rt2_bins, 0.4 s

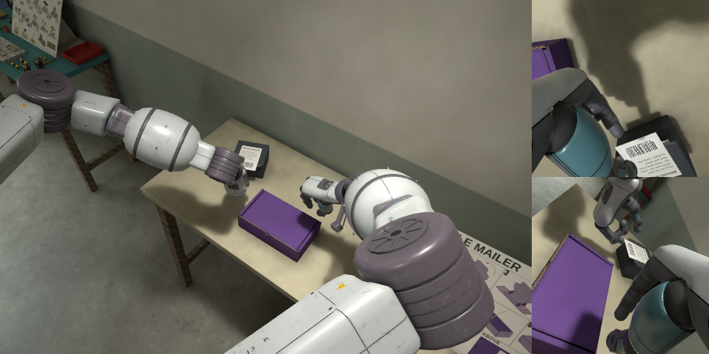R 823 -65 955, 21 7 -98, 7 99 9, 6, tips 21 39 153, 24 76 155, 9 55 93. L 816 223 922, 83 43 -34, 22 31 92, 19, tips 22 -30 153, 23 -86 155, 9 -54 93. Base. Camera 224 -346 1809, 52 41 -75, 64 -76 3

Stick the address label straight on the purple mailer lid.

0 128 128 128 128 128 128 244 128 128 128 128 128 128 128 128 128 147 140 102 128 128 128 233 128 123 128 128 133 128 128 128 128 128 128 128
